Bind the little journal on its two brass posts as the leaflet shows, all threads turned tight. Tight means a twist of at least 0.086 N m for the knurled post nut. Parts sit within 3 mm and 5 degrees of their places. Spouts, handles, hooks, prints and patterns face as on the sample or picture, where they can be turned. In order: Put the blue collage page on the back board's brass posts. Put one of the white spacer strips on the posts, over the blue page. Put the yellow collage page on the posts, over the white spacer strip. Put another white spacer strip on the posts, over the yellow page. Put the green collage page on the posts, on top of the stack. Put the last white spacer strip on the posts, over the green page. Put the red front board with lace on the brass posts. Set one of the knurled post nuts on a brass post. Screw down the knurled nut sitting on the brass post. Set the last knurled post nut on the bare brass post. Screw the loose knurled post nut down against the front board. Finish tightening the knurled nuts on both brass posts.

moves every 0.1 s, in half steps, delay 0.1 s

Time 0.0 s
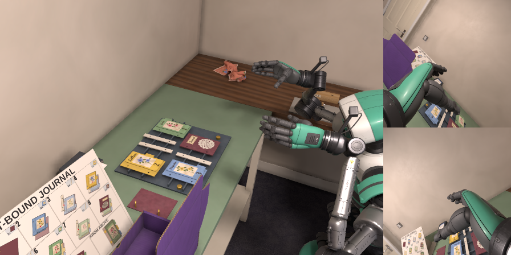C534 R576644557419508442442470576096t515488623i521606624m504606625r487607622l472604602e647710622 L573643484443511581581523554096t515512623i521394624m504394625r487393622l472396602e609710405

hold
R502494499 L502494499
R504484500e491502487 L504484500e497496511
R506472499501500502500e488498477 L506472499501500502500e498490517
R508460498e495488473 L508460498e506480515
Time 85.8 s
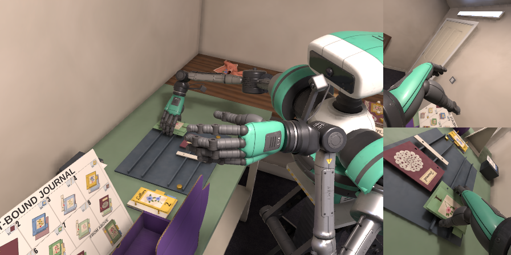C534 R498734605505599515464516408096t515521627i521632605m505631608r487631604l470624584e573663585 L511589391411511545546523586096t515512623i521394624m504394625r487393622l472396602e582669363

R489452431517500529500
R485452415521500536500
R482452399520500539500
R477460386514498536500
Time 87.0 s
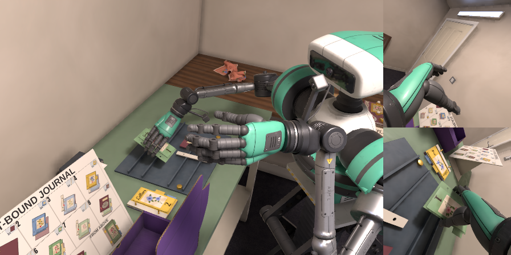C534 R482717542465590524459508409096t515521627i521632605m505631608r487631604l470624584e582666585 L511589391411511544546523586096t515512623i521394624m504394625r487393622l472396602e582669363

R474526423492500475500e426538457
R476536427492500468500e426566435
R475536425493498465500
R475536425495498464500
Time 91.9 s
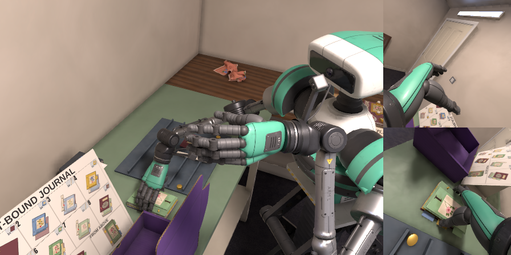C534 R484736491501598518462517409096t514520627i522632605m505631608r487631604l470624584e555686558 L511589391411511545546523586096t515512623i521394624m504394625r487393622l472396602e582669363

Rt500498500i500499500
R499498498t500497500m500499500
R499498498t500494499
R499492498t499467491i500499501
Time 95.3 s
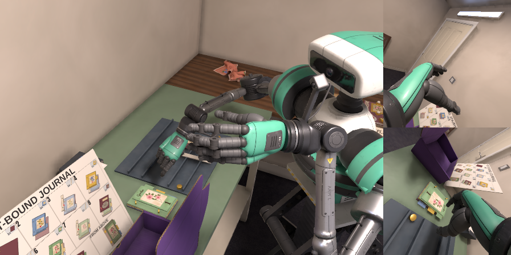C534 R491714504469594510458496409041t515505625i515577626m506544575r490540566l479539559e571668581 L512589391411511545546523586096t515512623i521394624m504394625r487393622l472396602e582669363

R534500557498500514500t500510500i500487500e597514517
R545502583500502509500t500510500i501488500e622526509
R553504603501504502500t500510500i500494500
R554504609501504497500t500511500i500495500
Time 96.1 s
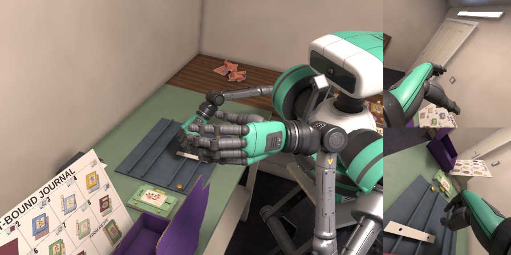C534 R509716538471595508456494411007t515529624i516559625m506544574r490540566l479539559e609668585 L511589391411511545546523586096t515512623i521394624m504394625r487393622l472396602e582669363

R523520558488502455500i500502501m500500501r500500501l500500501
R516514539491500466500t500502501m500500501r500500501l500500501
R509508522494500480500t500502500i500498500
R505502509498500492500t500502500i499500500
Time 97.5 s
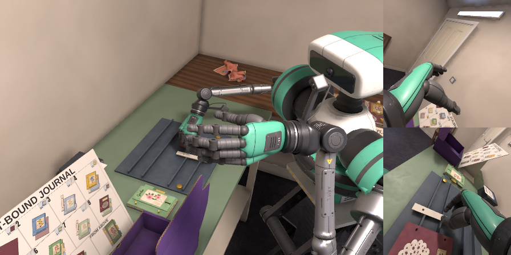C534 R514725549500600500454500411003t515534625i516559626m506544574r490540566l479539560e603669585 L511589391411511545546523586096t515512623i521394624m504394625r487393622l472396602e582669363

R497524499
R500512500500500500500
R500504500
R500500500
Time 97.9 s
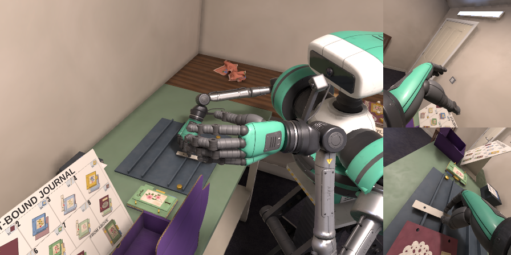C534 R513731549500600500454500411003t515534625i516559626m506544574r490540566l479539560e602670585 L511589391411511545546523586096t515512623i521394624m504394625r487393622l472396602e582669363

R500500500
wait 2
R500500500
R500502500
R500506500
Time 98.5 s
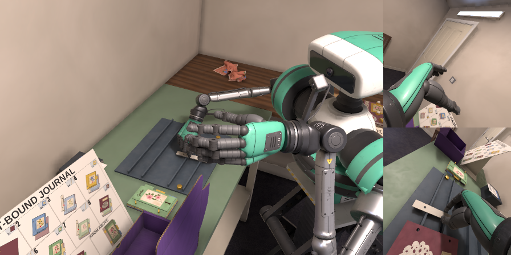C534 R513732549500600500454500411003t515534625i516559626m506544574r490540566l479539560e602670585 L511589391411511545546523586096t515512623i521394624m504394625r487393622l472396602e582669363

R500506500
R502506499
R502504499
Ri500501500
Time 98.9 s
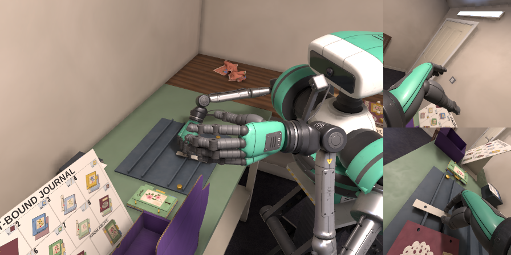C534 R513733549500600500454500411003t515534625i516559625m506544574r490540566l479539560e602670585 L511589391411511545546523586096t515512623i521394624m504394625r487393622l472396602e582669363

hold
hold
Rt500506500
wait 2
Rt500506500
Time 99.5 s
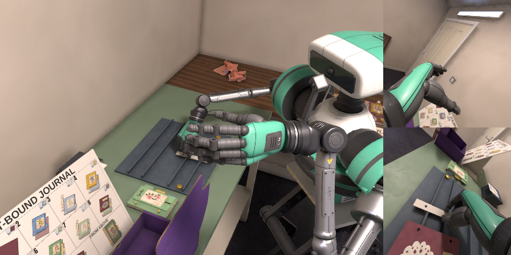C534 R513732549500600500454500411000t515537625i516560626m506544574r490540566l479539560e602670585 L511589391411511545546523586096t515512623i521394624m504394625r487393622l472396602e582669363

R500504500t500504499i500496499l500500499
Rt501509497i501491498m500500498r500500498l500500498
Rt502512495i502487496m500500497r500500497l501500497
Ri502487496m500500497r500500497
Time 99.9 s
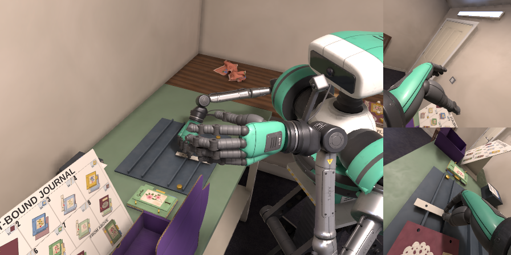C534 R513732549500600500454500411000t515541624i516559626m506544573r490540565l478539559e602670585 L511589391411511545546523586096t515512623i521394624m504394625r487393622l472396602e582669363

Rm500500497r500500497l501501497
Rm500500497r500500497
Rm500500497r500500497l501500498
Rm500500497r500500497l500500498
hold
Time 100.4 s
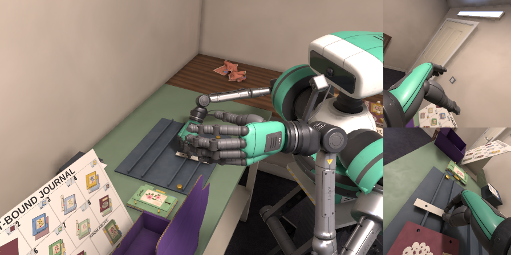C534 R513732549500600500454500411000t515541624i516558626m506544569r490540561l479540555e602670585 L511589391411511545546523586096t515512623i521394624m504394625r487393622l472396602e582669363

Rm500500497r500501497l500500498
R502502504
R502496504m500500497l500501498
R501486502
R496470493502500504500m500501497r499501499e505490504
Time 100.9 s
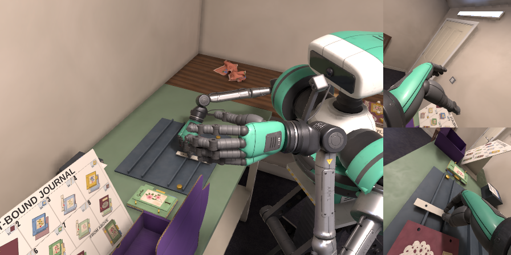C534 R513732549500600500454500411000t515541624i516558626m507544565r490541557l479540552e602670585 L511589391411511545546523586096t515512623i521394624m504394625r487393622l472396602e582669363

R492452484502500512500e511490503
R483440466504500525500l500501499e519500497
R471434448505502540500r500501499e527512491
R458436432506502546500
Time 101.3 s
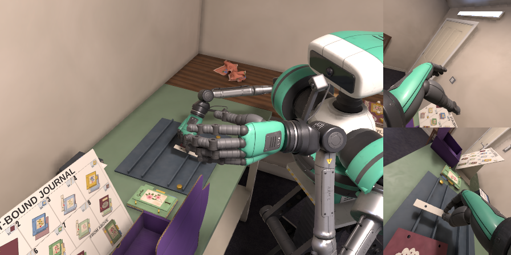C534 R510722545487599502454496411000t515541624i516558626m507545563r490542557l478541551e604669585 L511589391411511545546523586096t515512623i521394624m504394625r487393622l472396602e582669363

R450446420503502546500
R441462411500502534500
R433480406492502520500
R429490406488502508500
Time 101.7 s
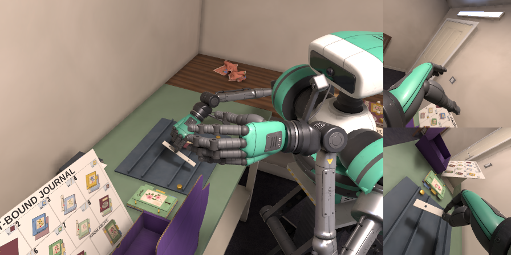C534 R497712528461592504455485412000t515541624i516558626m507545563r490542556l478542551e602671584 L511589391411511544546523586096t515512623i521394624m504394625r487393622l472396602e582669363

R428498409488502502500e391490498
R433504413489502497500e392486491
R440512428491502491500e406506475
R445516438495502487500e423540452
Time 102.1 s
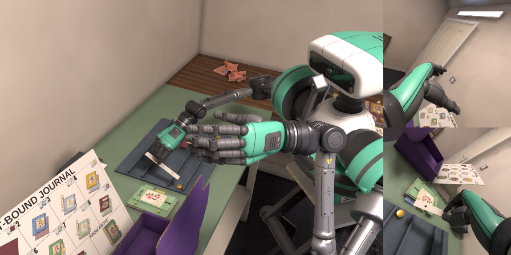C534 R483712509461592498454478414000t515541624i516558626m507545563r490542556l478542551e580669584 L511589391411511544546523586096t515512623i521394624m504394625r487393622l472396602e582669363

R449532441498502474500e423564430
R450544438501502463500
R451550440503502458500
R454544445504502460500
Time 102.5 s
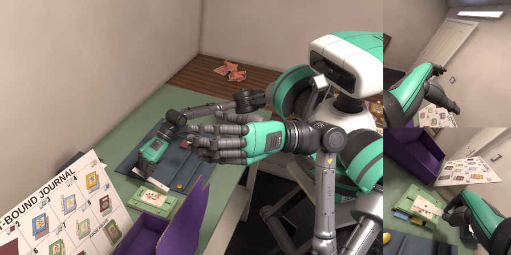C534 R473719496480598498449488415000t515541624i516558626m507545563r490542556l478542551e563679571 L511589391411511544546523586096t515512623i521394624m504394625r487393622l472396602e582669363

R467534458504502469500
R481522472503500480500
R491510487
R498502496499500498500
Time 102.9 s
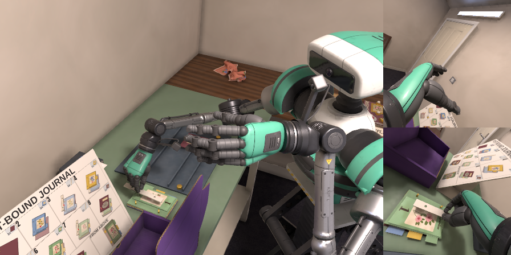C534 R468725489499600500448500415000t515541624i516558626m507545563r490542556l478542551e549683555 L511589391411511544546523586096t515512623i521394624m504394625r487393622l472396602e582669363

hold
hold
hold
R503500492
R507502483499500498500
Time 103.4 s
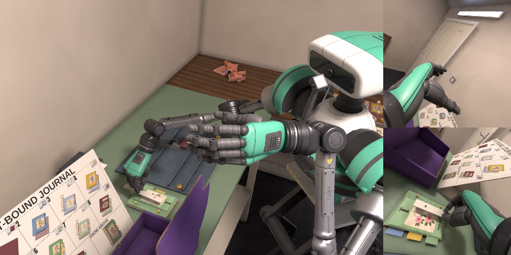C534 R468726488500600500448500415000t515541624i516558626m507545563r490542556l478542551e549683554 L511589391411511545546523586096t515512623i521394624m504394625r487393622l472396602e582669363

R512502471496500497500
R517502464495500496500
R519504463495500496500
R515506468496500497500
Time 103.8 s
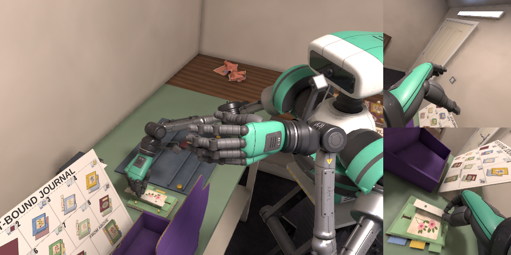C534 R470726483502600498448500415000t515541624i516558626m507545563r490542556l478542551e549684552 L511589391411511545546523586096t515512623i521394624m504394625r487393622l472396602e582669363

R508508480
R504510491
R502512499
R500514500
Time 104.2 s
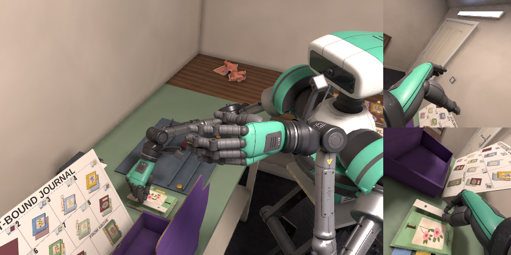C534 R472728478503600497448499415000t515541624i516558626m507545563r490542556l478542551e549686550 L511589391411511545546523586096t515512623i521394624m504394625r487393622l472396602e582669363

R500516500
R500516500
R500514500
R500510500
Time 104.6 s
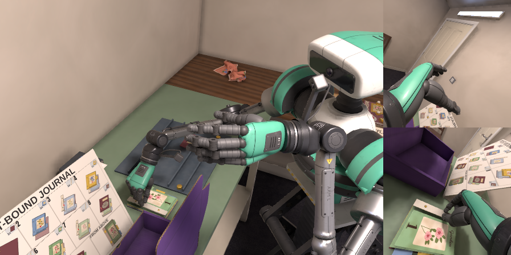C534 R472731478503600496448499415000t515541624i516558626m507545563r490542556l478542551e549687550 L511589391411511545546523586096t515512623i521394624m504394625r487393622l472396602e582669363

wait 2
R500500500
hold
Rt501511496i502489496r500501500
Rt501506497i501493497m500500502r500500502l500499501
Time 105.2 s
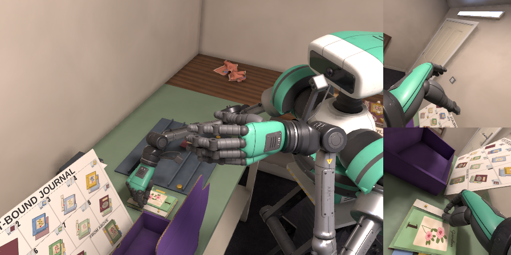C534 R472733478503600496448499415000t515541624i516558626m507545563r490542556l478542551e550687549 L511589391411511545546523586096t515512623i521394624m504394625r487393622l472396602e582669363

Rt500496499i500500499m500498507r500498506l501498506
Rt500490500i499506500m500499510r500498505l501498505
Rt500489501i499507501r500498507l501499507
Ri499506501m500500505
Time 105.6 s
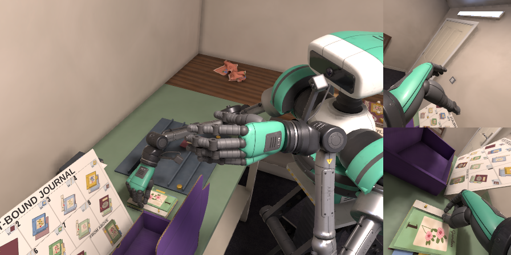C534 R472733478503600496448499415000t515537623i516559625m507543569r490541561l479540555e550687549 L511589391411511545546523586096t515512623i521394624m504394625r487393622l472396602e582669363

Rt500497500r500500504
Rl500500501
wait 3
R500498500
R500496500
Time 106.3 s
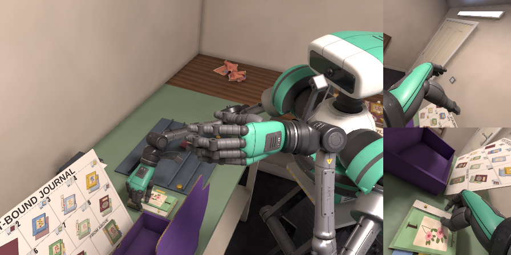C534 R472733478503600496448499415009t515530624i515565626m507543574r490540566l479539560e550687549 L511589391411511545546523586096t515512623i521394624m504394625r487393622l472396602e582669363

R500492500
R503486501
R504470507
R508454516
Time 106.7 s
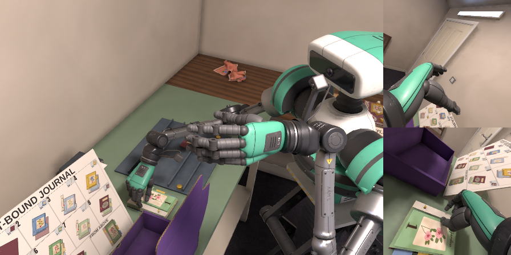C534 R472731478503600496448499415009t515530624i515565626m507543574r490540566l479539560e549687550 L511589391411511545546523586096t515512623i521394624m504394625r487393622l472396602e582669363

R514444531
R521444545
R519452544
R515466533
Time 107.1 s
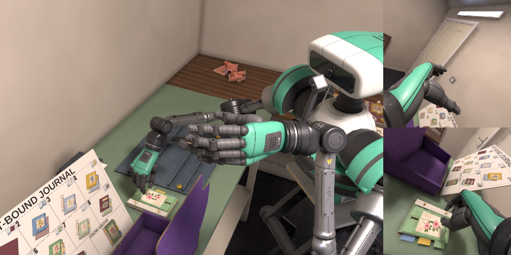C534 R475719485503600496447499415009t515530624i515565626m507543574r490540566l479539560e551683556 L511589391411511545546523586096t515512623i521394624m504394625r487393622l472396602e582669363

R508484516499498498500
hold
R500500500
hold
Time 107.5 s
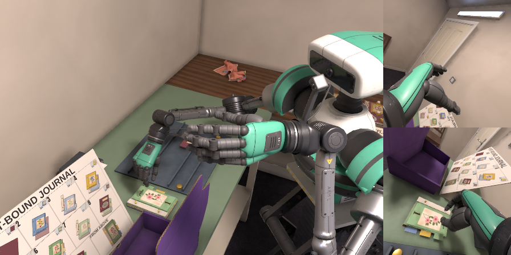C534 R477716488504600496448498415009t515530624i515565626m507543574r490540566l479539560e553681560 L511589391411511545546523586096t515512623i521394624m504394625r487393622l472396602e582669363

hold
Rt500492502i500510500m499501505r500500501
Rt499471501i499533497m498512524r499501515l500499505
Rt499452494i503552489m496546540r497523541l499506529
Rt500449485i504548484m497577529r496566545l495540545
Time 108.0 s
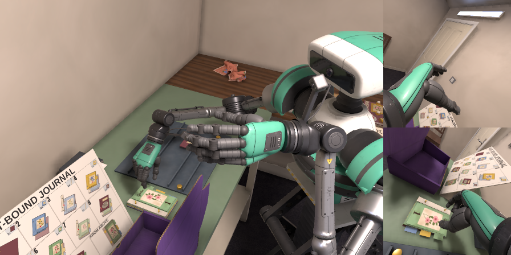C534 R477716489504600496448499415039t514513626i515586625m505548590r490540575l479538563e552681560 L511589391411511545546523586096t515512623i521394624m504394625r487393622l472396602e582669363

Rt500461481i506533484m498574508r498581524l488577525
Rt499480487i504516490m501546493r500563500l490575498
Rt501492493r501532489l496545482
Rt501497497r501514493l501516487
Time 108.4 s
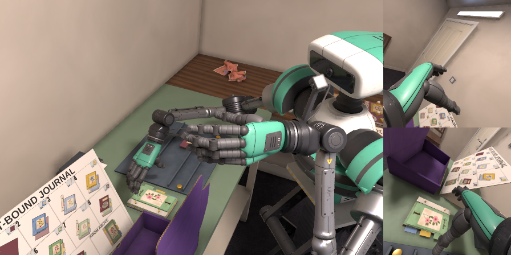C534 R477716488504600496448499415096t514466608i521628608m503629609r487621610l468614594e552681560 L511589391411511545546523586096t515512623i521394624m504394625r487393622l472396602e582669363

Rt494502501
Rt493507506
Rt497511508
Rt500506505
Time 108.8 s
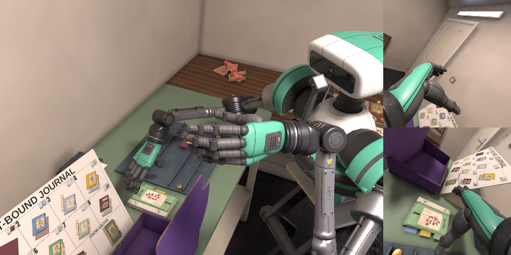C534 R477716488504600496448499415096t509469611i521629607m504631608r488631605l470623586e552681560 L511589391411511545546523586096t515512623i521394624m504394625r487393622l472396602e582669363

Rt500512507
Rt499512507
Rt498512506
Rt497510504
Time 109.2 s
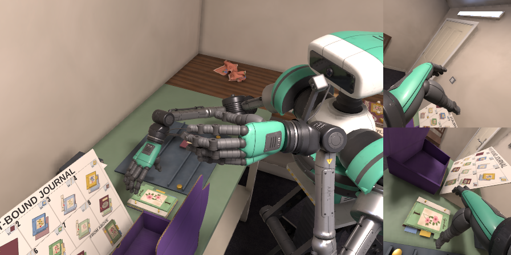C534 R477716488504600496448499415096t509482619i521629607m504631608r488631605l470623586e552681560 L511589391411511545546523586096t515512623i521394624m504394625r487393622l472396602e582669363

Rt495509503
Rt495507502
Rt495506501
Rt496506501
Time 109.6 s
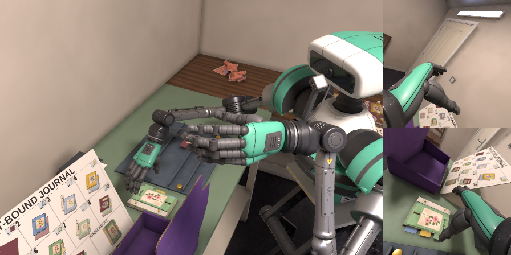C534 R477716488504600496448499415096t503492623i521629607m504631608r488631605l470623586e552681560 L511589391411511545546523586096t515512623i521394624m504394625r487393622l472396602e582669363

hold
R502498504501500502500
R510494515500500509500t499503500
R523488531500500518500t500501500
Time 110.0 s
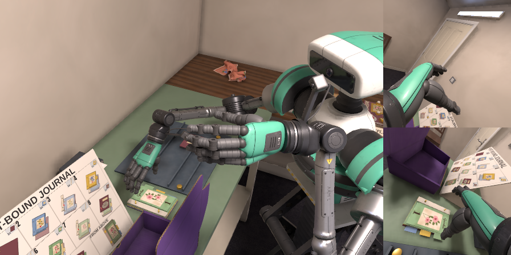C534 R477716489503600496448498415096t500498624i521629607m504631608r488631605l470623586e553681560 L511589391411511545546523586096t515512623i521394624m504394625r487393622l472396602e582669363

R535482550500498527500
R543476561501498533500t502498500e575450587
R547476566502498535500e578418595
R544480558504496529500t501498500e569416577
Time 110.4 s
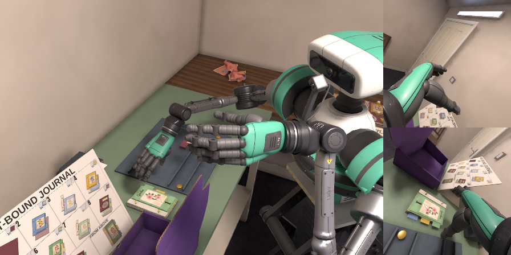C534 R483712500482598497450488414096t501498624i521629607m504631608r488631605l470623586e564676574 L511589391411511545546523586096t515512623i521394624m504394625r487393622l472396602e582669363

R540486551505494522500t499499500e567454546
R538490548507496517500t498500500e580510519
R542492559507498514500e595550496
R552494583514500509500t499501500e609552489
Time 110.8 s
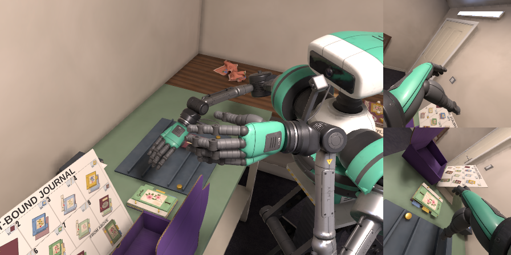C534 R490709509467595498455483412096t500497623i521629607m504631608r488631605l470623586e580666585 L511589391411511545546523586096t515512623i521394624m504394625r487393622l472396602e582669363

R565500604522500502500t500503500e612532489
R570502613525500496500t500502500e606510492
R571504614526502493500t500501500
R570506613525502492500t503498500
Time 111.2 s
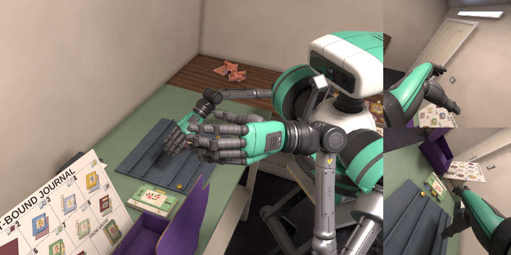C534 R504708532463592511456494410096t500499623i521629607m504631608r488631605l470623586e602674583 L511589391411511545546523586096t515512623i521394624m504394625r487393622l472396602e582669363

R568510609521500489500t504498501
R561520601514498484500t503498500e556512473
R555530593505498475500t500498500e530514480
R548542583496500466500t496500499
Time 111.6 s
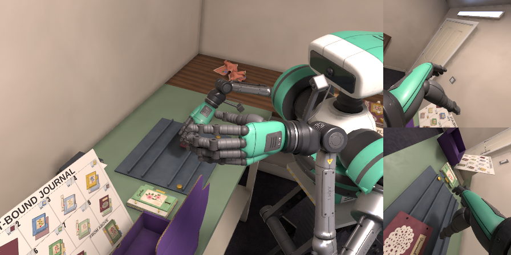C534 R517710553470593523457508410096t503497624i521629607m504631608r488631605l470623586e619674579 L511589391411511545546523586096t515512623i521394624m504394625r487393622l472396602e582669363

R542548577491500462500t497500500
R539550575489498461500t498501500
R535544567491498464500
R528532549492498472500
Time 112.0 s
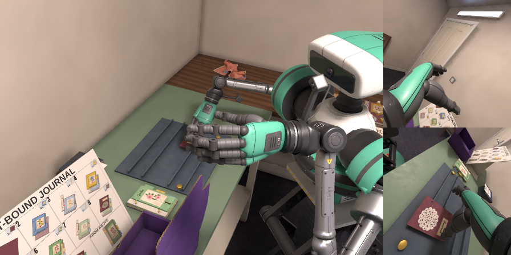C534 R526719569494598517461513409096t500497623i521629607m504631608r488631605l470623586e618672580 L511589391411511545546523586096t515512623i521394624m504394625r487393622l472396602e582669363

R518520531495500482500
R507510514t500501500
hold
R500500500
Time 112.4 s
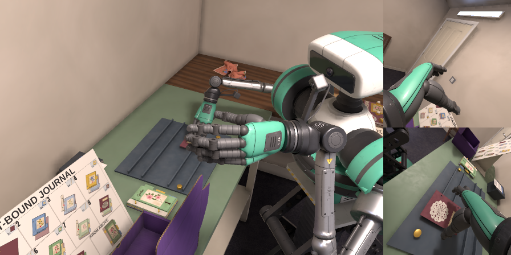C534 R530723575505599514463514408096t500498623i521629607m504631608r488631605l470623586e615671582 L511589391411511545546523586096t515512623i521394624m504394625r487393622l472396602e582669363

Rt500499500
Rt502499500
R500508500t501499500
R502516499t499499500
R502528499499500498500t501499500
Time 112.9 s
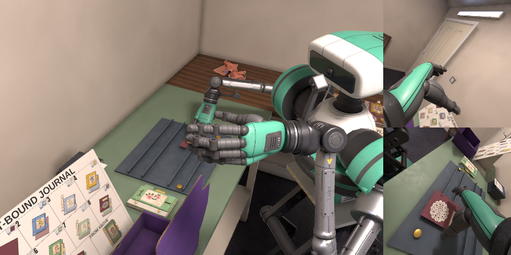C534 R530724575505599514463515408096t501497624i521629607m504631608r488631605l470623586e615671582 L511589391411511545546523586096t515512623i521394624m504394625r487393622l472396602e582669363

R503536501t500499500
R500536500t499499500
R500530500
R500524500
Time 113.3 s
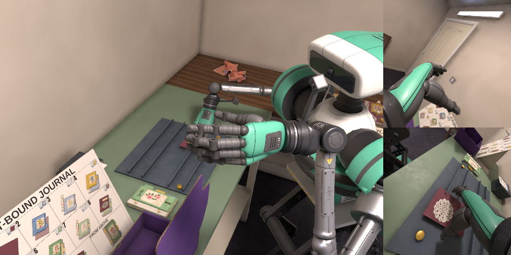C534 R530731575506599513463515408096t500496623i521629607m504631608r488631605l470623586e614672581 L511589391411511545546523586096t515512623i521394624m504394625r487393622l472396602e582669363

R500520500t499499500
R500518500
R500516500
R500512500t501502501
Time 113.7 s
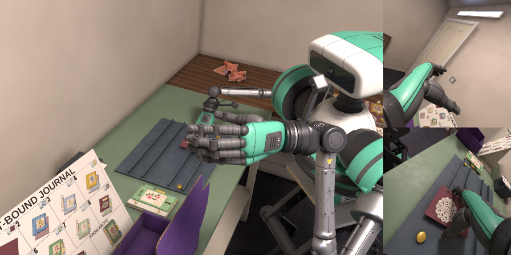C534 R530736575506599514463515408096t499495623i521629607m504631608r488631605l470623586e614673581 L511589391411511545546523586096t515512623i521394624m504394625r487393622l472396602e582669363

R500506500
Rt500501500
R500500500t500501500
Rt499500500
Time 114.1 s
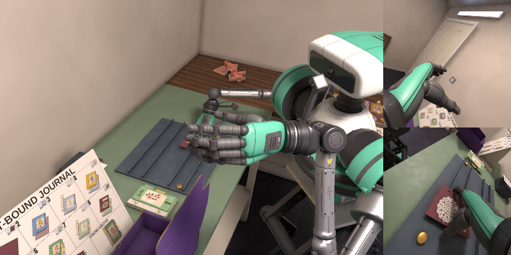C534 R530737575506599514463515408096t500497623i521629607m504631608r488631605l470623586e614674580 L511589391411511545546523586096t515512623i521394624m504394625r487393622l472396602e582669363

Rt502499500
hold
Rt500499500
Rt503508502
hold
Rt501508502
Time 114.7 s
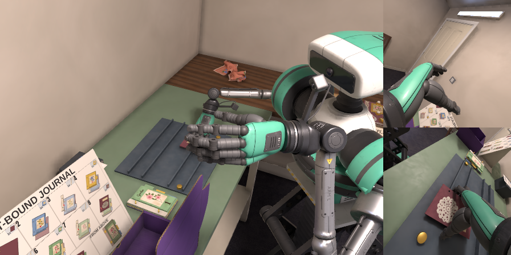C534 R530737575506599514463515408096t502499624i521629607m504631608r488631605l470623586e614674580 L511589391411511545546523586096t515512623i521394624m504394625r487393622l472396602e582669363

Rt503508502
Rt503508502
Rt499509501
Rt497509500
